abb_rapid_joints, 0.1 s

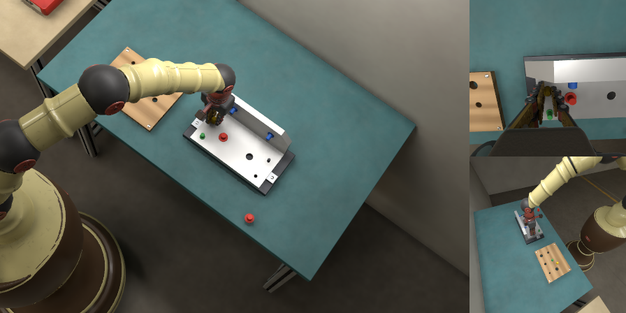R joints 19 34 32 68 0 45 -21, 669 -226 66, 0 -1 -100, 4 -100 1, 14. Torso joints 254. Base. Camera 24 -599 1783, 32 13 -94, 62 -78 10
MoveAbsJ [19.5,33.7,32.3,68.2,-0.3,45.3,-21.3], vmax, fine, tool0;
g_MoveTo 14.2;
Set_torso [254.2];
Set_base [0.0,0.0,0.0];

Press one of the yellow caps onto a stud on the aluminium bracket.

MoveAbsJ [19.5,33.6,32.3,68.3,-0.3,45.1,-21.3], vmax, fine, tool0;
g_MoveTo 29.2;
Set_base [0.0,0.1,0.0];
